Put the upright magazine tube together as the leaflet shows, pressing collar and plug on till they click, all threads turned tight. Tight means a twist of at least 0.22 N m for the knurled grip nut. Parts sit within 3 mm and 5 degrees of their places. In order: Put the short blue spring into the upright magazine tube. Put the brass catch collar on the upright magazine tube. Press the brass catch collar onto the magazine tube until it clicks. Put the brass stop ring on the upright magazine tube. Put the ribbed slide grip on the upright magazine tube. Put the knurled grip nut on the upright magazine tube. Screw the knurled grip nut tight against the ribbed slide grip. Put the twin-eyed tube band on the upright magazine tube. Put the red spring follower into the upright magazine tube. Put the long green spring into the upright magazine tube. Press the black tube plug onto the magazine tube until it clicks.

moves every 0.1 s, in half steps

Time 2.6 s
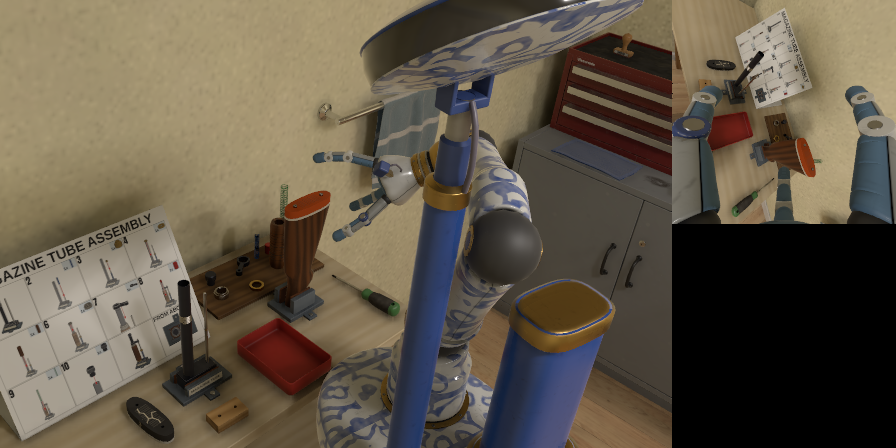C533 R513672534414550512497472596142t500418647i571541647m429541647e562633446

hold
R500494500
R500480500e500482500
R500464500e500464500
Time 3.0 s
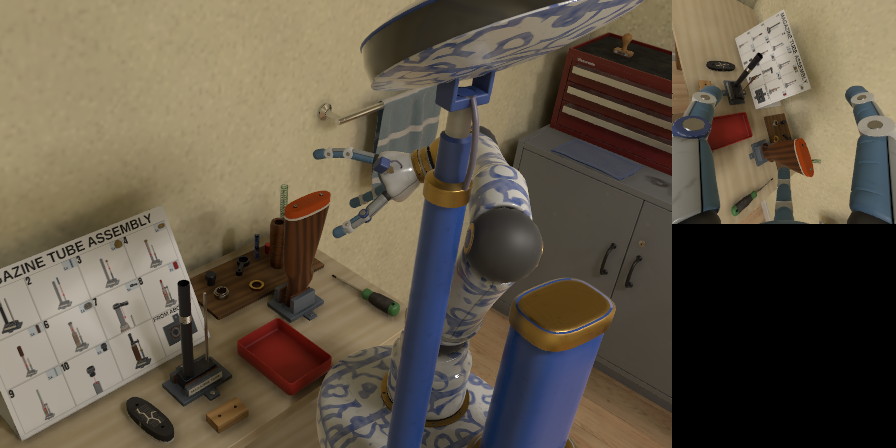C533 R513669534414550512497472596142t500418647i571541647m429541647e562632446

R502452501e500454500
R500448500e500456500
R500450500e500456500
R500458500e500456500
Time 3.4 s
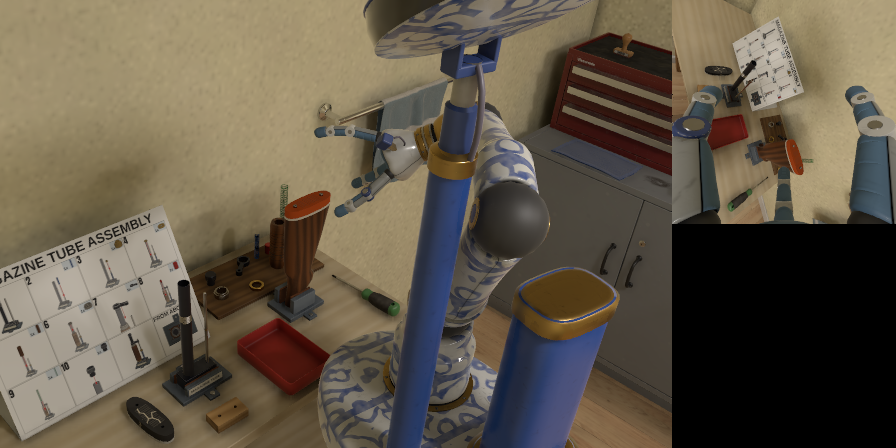C533 R513659534414550512497471596142t500418647i571541647m429541647e562622446

R500470500e501456503
R499484502e501472503
hold
R500500500
